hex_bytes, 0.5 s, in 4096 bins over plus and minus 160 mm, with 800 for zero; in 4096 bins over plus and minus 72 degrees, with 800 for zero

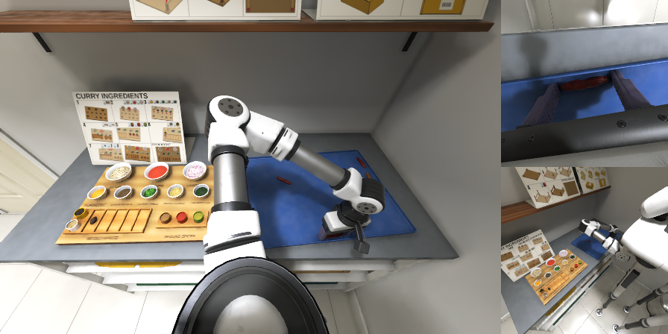R 269 575 229, 0 100 0, -98 0 -17, 76. Base. Head 0 48. Camera 593, 0 74 67, 100 0 0

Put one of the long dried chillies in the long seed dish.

800800800800800800700800800800800800
